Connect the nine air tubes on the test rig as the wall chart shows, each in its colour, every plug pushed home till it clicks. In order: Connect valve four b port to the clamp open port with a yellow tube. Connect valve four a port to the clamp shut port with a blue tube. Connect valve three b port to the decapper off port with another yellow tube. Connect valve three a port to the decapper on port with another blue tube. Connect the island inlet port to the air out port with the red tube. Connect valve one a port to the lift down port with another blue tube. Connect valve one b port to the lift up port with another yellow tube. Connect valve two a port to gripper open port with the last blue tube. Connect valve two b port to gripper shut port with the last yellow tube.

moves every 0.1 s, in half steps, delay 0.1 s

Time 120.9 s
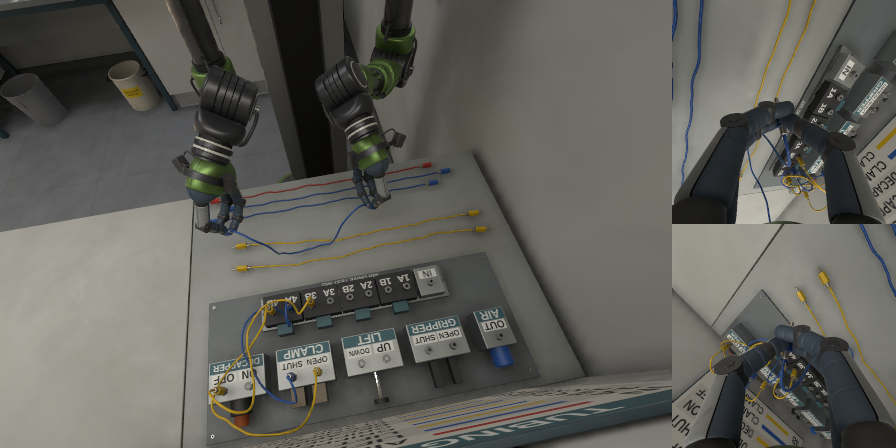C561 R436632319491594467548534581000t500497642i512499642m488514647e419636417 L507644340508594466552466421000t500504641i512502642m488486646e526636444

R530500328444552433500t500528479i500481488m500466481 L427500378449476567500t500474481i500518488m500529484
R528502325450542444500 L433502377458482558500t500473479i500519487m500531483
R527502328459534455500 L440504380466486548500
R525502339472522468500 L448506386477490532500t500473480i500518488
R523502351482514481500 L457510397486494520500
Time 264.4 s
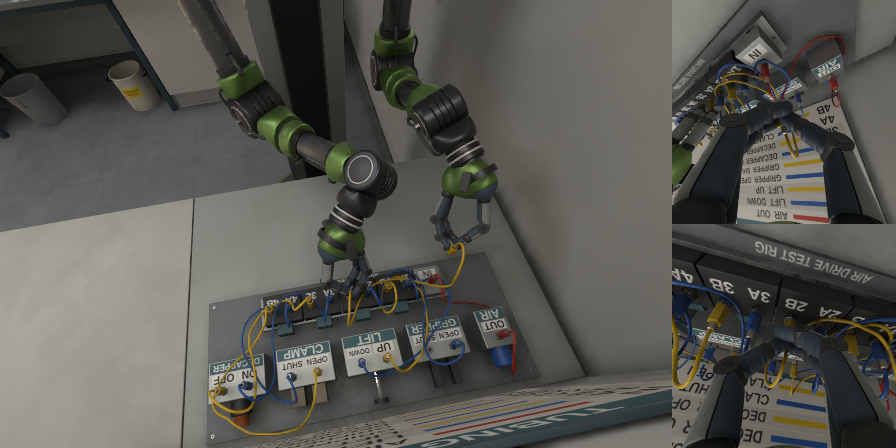C561 R493658299507585448588519543000t500497641i512499643m488510646e445627395 L545638315488571431587474458000t500504642i512500643m488487647e525636439

hold
hold
R495514503
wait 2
R495508503t500525483i500483489m500473485
R493504504t500516490i500491494m500480490
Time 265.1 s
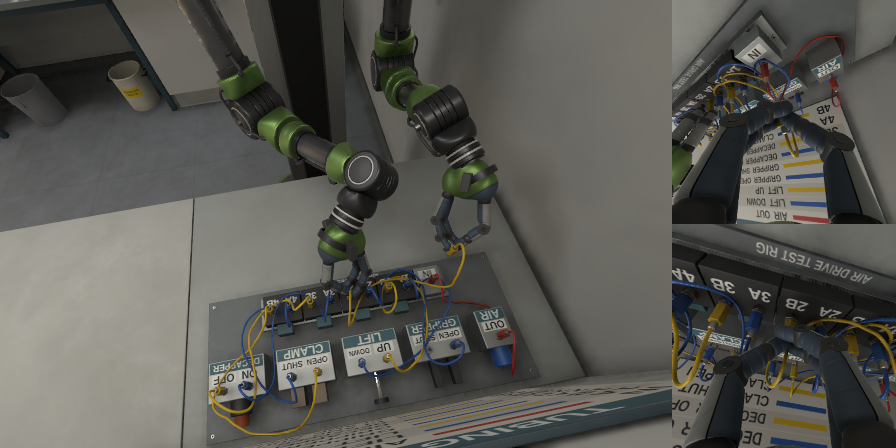C561 R493658299506586449588519543000t500497641i512499643m488510646e445627395 L545638315488571431587474458000t500504642i512500643m488487647e525636439

R494498506t500498500i500507501m500496497 L498498501
R494492513t500485504i500518503m500507500 L498496501
R493474523t500482505i500517504m500508501 L498488497
R493450535t500482504m500508501 L498480489
R492420537t500493502 L502472476
